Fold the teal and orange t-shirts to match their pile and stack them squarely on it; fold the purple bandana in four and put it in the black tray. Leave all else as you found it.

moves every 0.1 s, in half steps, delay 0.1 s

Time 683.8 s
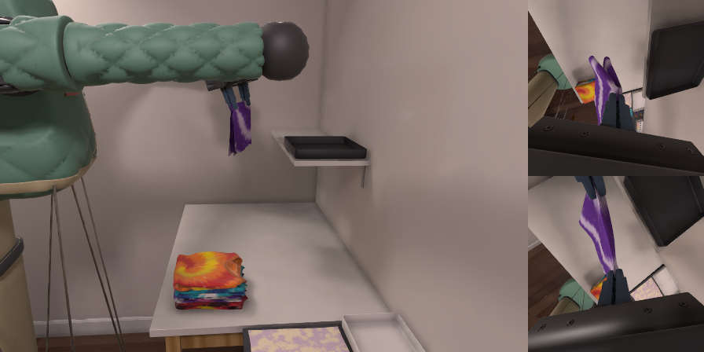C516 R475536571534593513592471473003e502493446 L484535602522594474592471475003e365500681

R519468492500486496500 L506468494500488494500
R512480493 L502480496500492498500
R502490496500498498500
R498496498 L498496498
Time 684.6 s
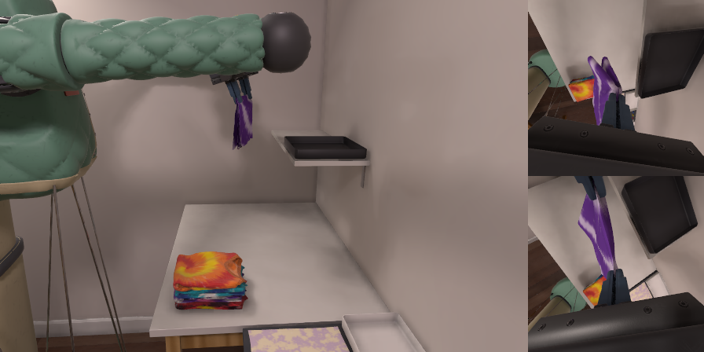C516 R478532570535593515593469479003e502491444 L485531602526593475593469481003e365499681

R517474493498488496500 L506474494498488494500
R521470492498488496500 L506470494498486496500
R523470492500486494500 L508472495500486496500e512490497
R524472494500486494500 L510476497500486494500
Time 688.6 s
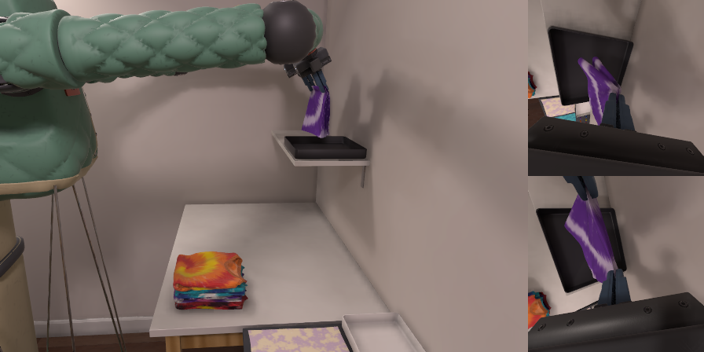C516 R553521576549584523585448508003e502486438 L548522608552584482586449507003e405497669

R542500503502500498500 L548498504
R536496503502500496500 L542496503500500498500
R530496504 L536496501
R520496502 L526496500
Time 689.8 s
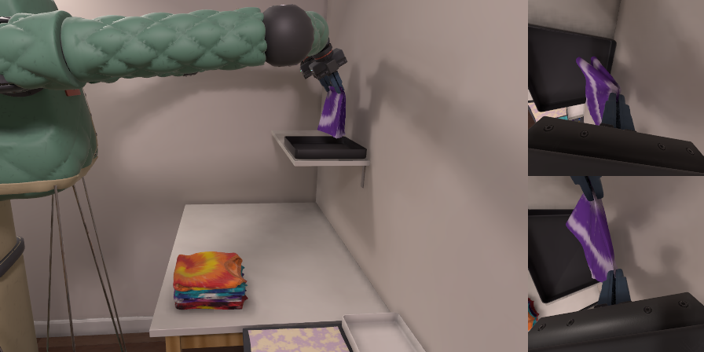C516 R564522578550583524584447507003e502487442 L561523610553583483585448507003e414497664

L498496496
hold
hold
hold
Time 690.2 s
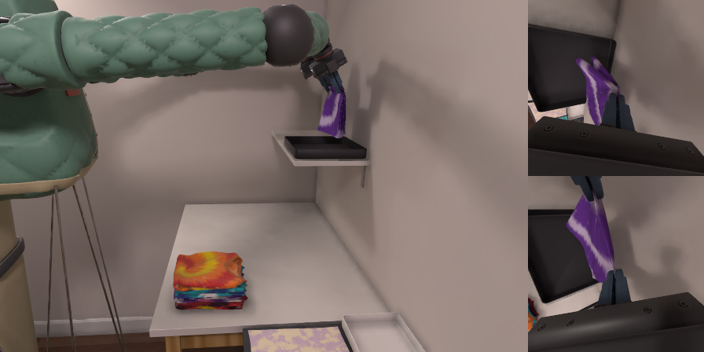C516 R564522578550583524584447507003e502487442 L561523610553583483585448507003e414497664

hold
hold
hold
hold
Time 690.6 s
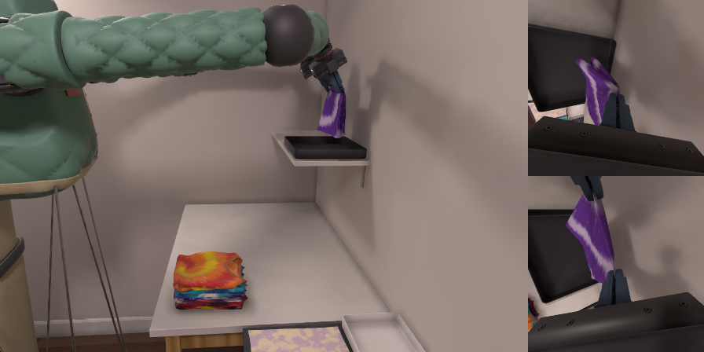C516 R564522578550583524584447507003e502487442 L561523610553583483585448507003e414497664

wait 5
R492496497 L492496497
R484496495 L484496495
R476496496500500502500 L475496494500500502500
R471496494 L469494494e500500500
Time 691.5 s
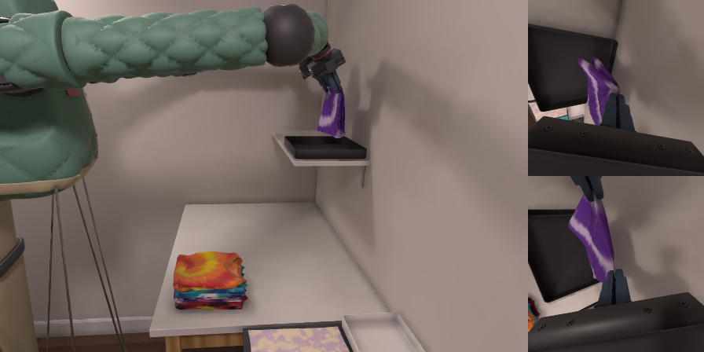C516 R562522578550583524585447507003e502487441 L558523609552583483585448507003e413498665

R465496493500500502500 L465494495500500502500
R457496493498500504500 L460496495498500504500
R455496493498500506500 L457498491498500506500
R458498495 L458498495
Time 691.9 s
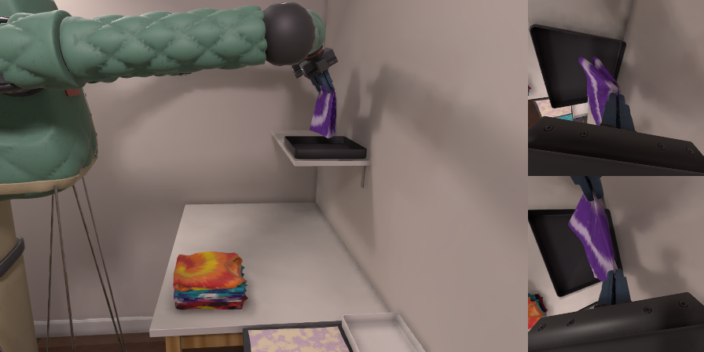C516 R553522577548585523586450508003e502487439 L551523609550585482586450508003e407497668

R457498493500500504500 L457496493500500504500
R457498493500500504500 L457496493500500506500
R457498493500498504500 L457496493
R457498493500500504500 L457496493500500504500e488498505
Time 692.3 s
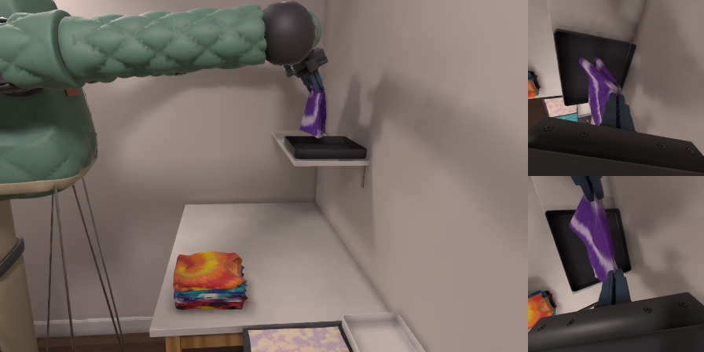C516 R545522576545586524587452508003e502487437 L542523608548586482588453508003e402497671

R459496493498500506500 L459496493500500504500
R459496493 L459496493500500504500
R460496495500500504500 L460496495498500506500
R459498493500500504500 L457498493
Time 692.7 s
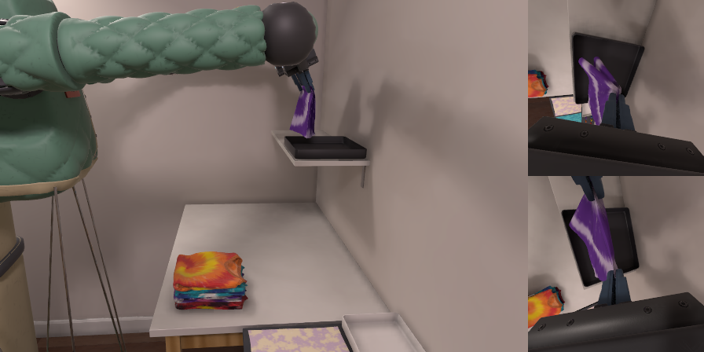C516 R536522576542587523589455508003e502487436 L533523607545588482589456508003e396496673

R459498493500500504500 L459498493500500504500
R459496493500500504500 L461498493500500504500
R459496493498500506500 L461496493500500504500
R460498495 L459496493500500506500
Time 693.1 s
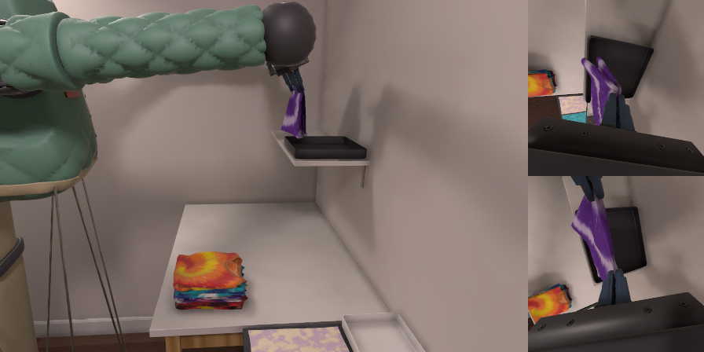C516 R528522575539589523590458508003e502487435 L525523607542589482591458508003e391497675

R458502495500500504500 L458500495e486500505
R455506493500500506500 L455506493498500504500e484500505
R453512494 L453510494498500506500
R457518493498500504500 L457516493500500506500
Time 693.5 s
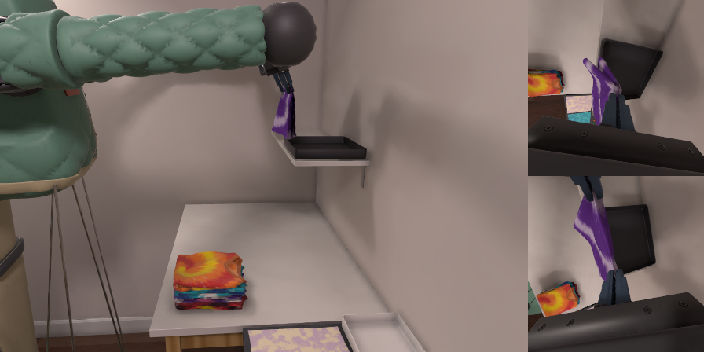C516 R519524574537590523592461508003e503488435 L516525606539590481592462508003e385496677

R467518494498498506500 L467518494500500504500
R478520496 L478522496500500504500
R488526495500500504500 L488526495500502504500
R492530495 L492530495500502504500
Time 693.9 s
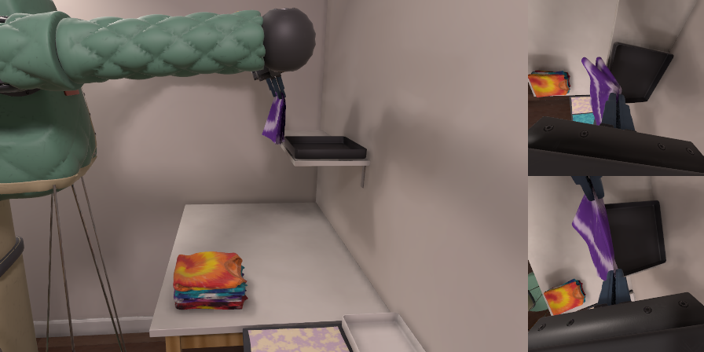C516 R514529574533592523593464508003e503491435 L511530606536591482593464508003e382498678

R496530496500500502500 L494528496
R496526496 L496526496500500502500
R494520496 L496520496
R496514496 L496512496
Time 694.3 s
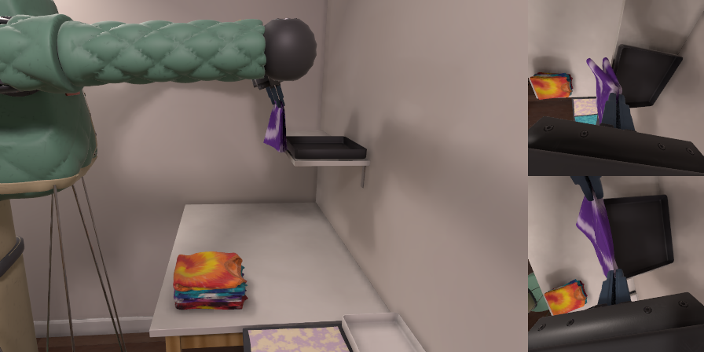C516 R513536573533592523593465508003e503495435 L510537605535592481594466508003e382500678

L496504498
hold
L500496496
R498498496 L500496496
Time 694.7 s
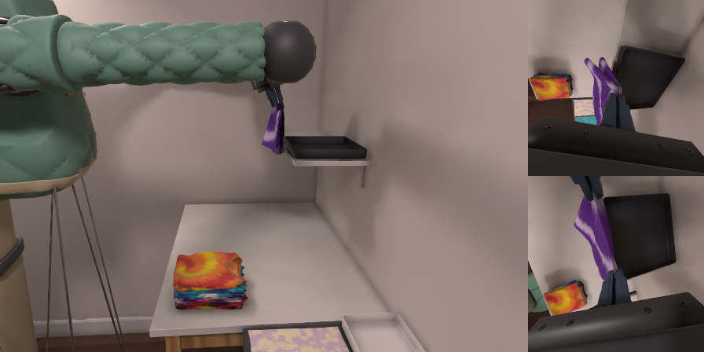C516 R513537573533592523593465508003e503495435 L510538605535592481594466508003e381500678

hold
hold
hold
R502496498 L502498498
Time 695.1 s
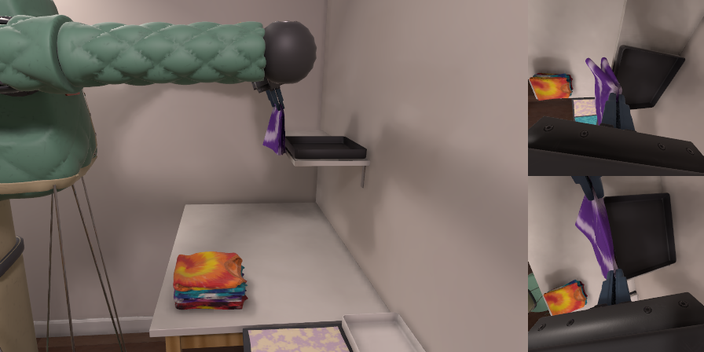C516 R513537573533592523593465508003e503495435 L510538605535592481594466508003e381500678

R508498497 L508500497
R514502499 L514502497
R518506499 L520504498
R524506498 L524506498
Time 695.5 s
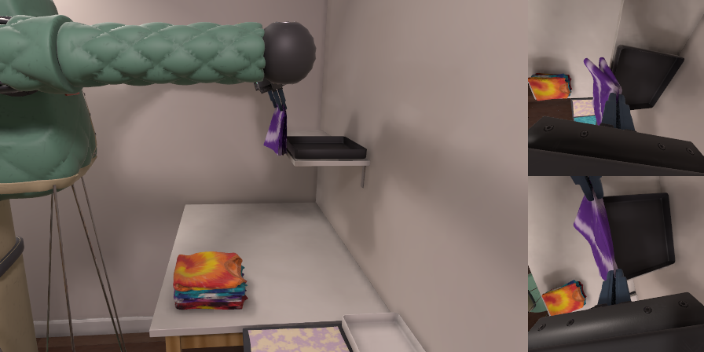C516 R516538574533592522593465508003e503496435 L513539606535592481594466507003e384501677

R530508500 L528508500e535502489
R530508500 L530508500
R528510500 L530508500
R528510500 L528512500
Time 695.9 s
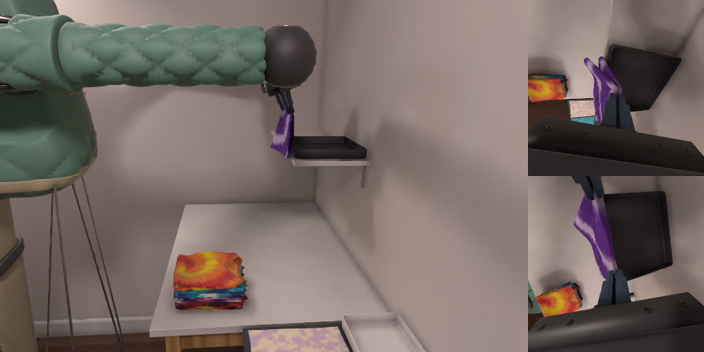C516 R524541574532592522593465508003e503498435 L521542606535592481594466507003e389501676

R526510500 L526512500
R526512500 L526512498
R526514500 L528512500
R528514500 L528512500
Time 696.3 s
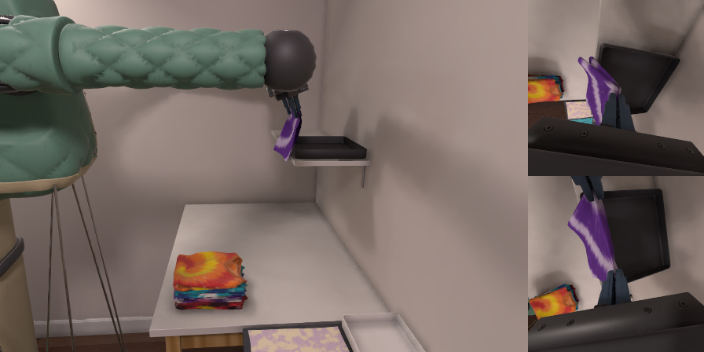C516 R530544575533592522593465508003e503499436 L527545607535592481594466508003e394503674

R526516498 L526514500
R526516498 L526516498
R526518498 L526518500e535508485
R524518500 L524518498
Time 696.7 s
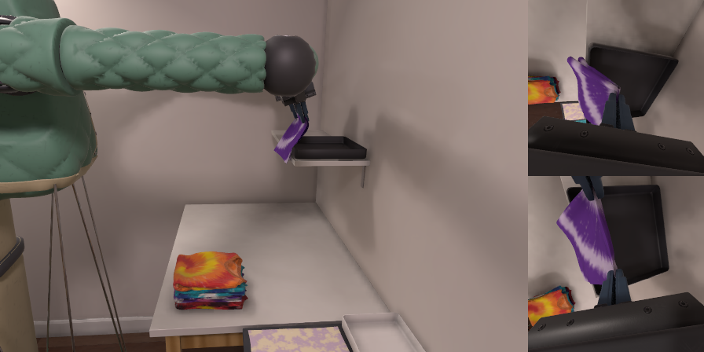C516 R536549576532592522593465508003e503502437 L533550608535592481594466508003e399504672

R524520498 L524518498
R524518498 L522520500
R524520498 L524520500
R524518500 L526518498
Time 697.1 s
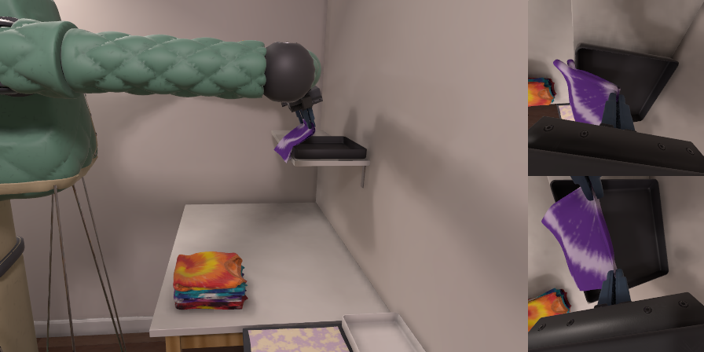C516 R542554576532592522593465508003e503505438 L539555608535592481594466508003e403506670

R524518498 L524518498
R524518498 L524518500
R524518500 L524518498
R524518500 L524518498
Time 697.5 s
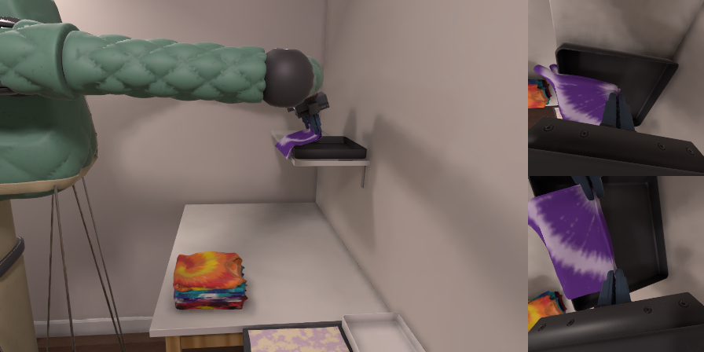C516 R548559577532592522593465508003e503507439 L545559609535592481594466508003e408508668

R524518500 L524518500
R524518498 L526516500e536508479
R524518498 L526516498
R526516498 L526514500
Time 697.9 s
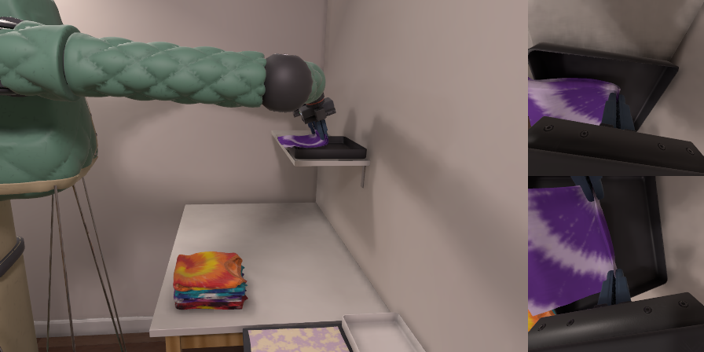C516 R554564577532592522593465508003e502510441 L551564609535592481594466508003e413509665

R526516498 L524516500
R526514500 L526514498
R528514500 L528514500
R526512500 L528512500
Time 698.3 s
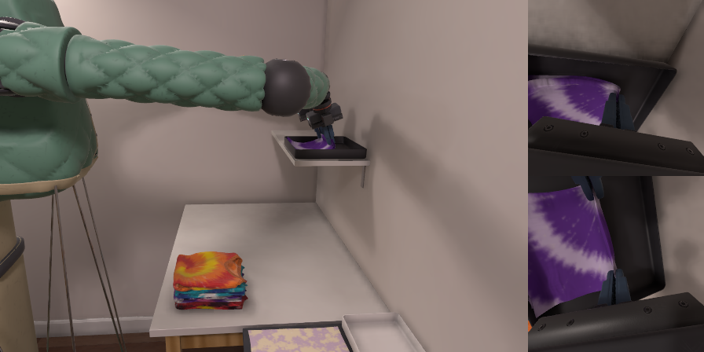C516 R561568578532592522593465508003e502512444 L557568610535592481594466508003e418511662

R526512500 L528512500
R524510498 L524508498
R520506498 L518506499
R514502497 L514502499
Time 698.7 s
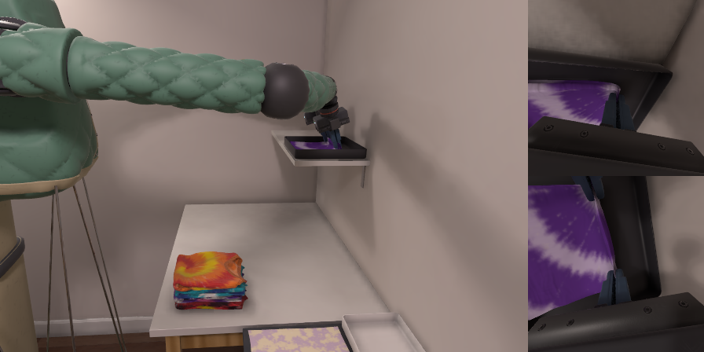C516 R567571578532592522593465508003e501514446 L563571610535592481594466508003e422513659

R508500497 L510500497
R504498498
hold
hold
